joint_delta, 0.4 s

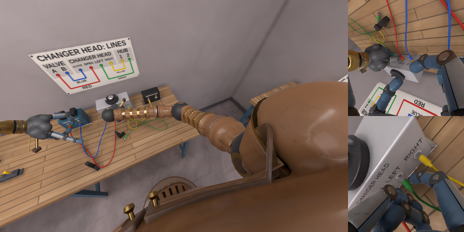R joints 7 53 -82 80 10 -82 -99, 813 108 55, 68 -9 -73, -72 10 -68, 0, tips 0 28 136, 24 0 179, 0 -24 92, -24 0 179. L joints 77 85 -100 104 111 -53 -49, 678 358 212, 26 -56 -79, -33 71 -62, 26, tips 0 23 163, 146 0 157, 0 -23 163, -146 0 158. Torso joints 393. Base. Camera 103 -28 807, 52 -26 -81, -44 -90 0

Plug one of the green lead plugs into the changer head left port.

R532495482539510513464500t500506485i500500500m500502512r497500501 L500500500500500500500501t500500500i499500501m500500500 B500500500
